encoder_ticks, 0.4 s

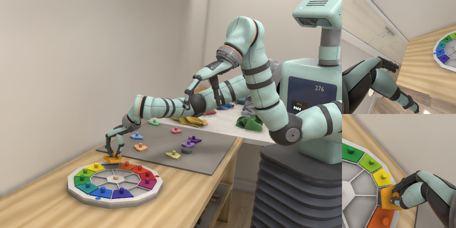R joints 58 35 -30 66 51 -108 107, 655 -322 67, -1 1 -100, 63 -77 -2, 5, tips 13 30 105, 21 49 105, 5 47 105. L joints 79 -11 11 89 53 -162 81, 576 53 326, 0 0 -100, -100 0 0, 81, tips 13 10 103, 18 -89 104, 3 -89 105. Torso joints 235. Base. Camera 1074 733 504, -50 -83 -24, -87 50 8
2710,2450,1709,2795,2632,820,3263,5,13,30,105,21,49,105,5,47,105,2942,1928,2170,3060,2651,206,2965,81,13,10,103,18,-89,104,3,-89,105,235,0,0,2048

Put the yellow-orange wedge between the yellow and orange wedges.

2730,2429,1696,2722,2596,859,3274,0,14,43,100,18,42,103,5,40,103,2942,1928,2171,3060,2651,205,2966,81,13,10,103,18,-89,104,3,-89,105,235,0,0,2048
